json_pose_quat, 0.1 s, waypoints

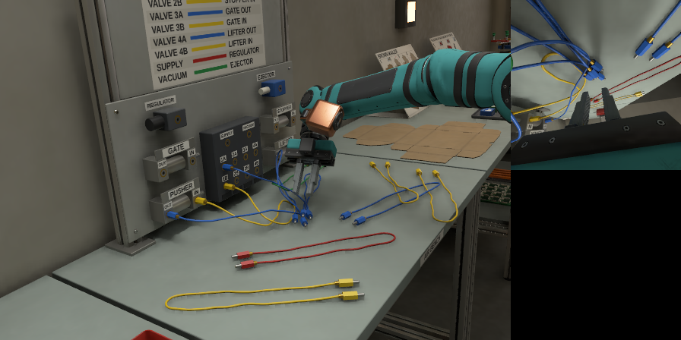R 722 253 70, -48 48 -74, -70 -71 -1, 23. Camera -236 702 472, 90 -31 -31, -35 -93 -7
{"arm": {"position": [0.722, 0.253, 0.070], "rotation": [0.141, -0.863, 0.352, 0.333], "gripper": 0.023}}

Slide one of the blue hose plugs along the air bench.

{"arm": {"position": [0.722, 0.252, 0.065], "rotation": [0.131, -0.868, 0.339, 0.337]}}
